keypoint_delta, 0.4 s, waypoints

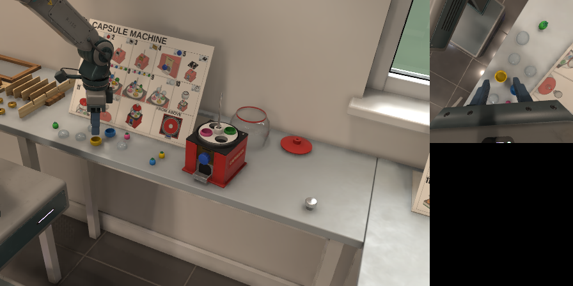R -289 654 1025, -9 100 -2, -27 0 96, 48. Base. Camera 718, 4 56 83, 100 -7 0

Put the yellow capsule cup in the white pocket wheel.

R500539498501501501501501501 B500500500
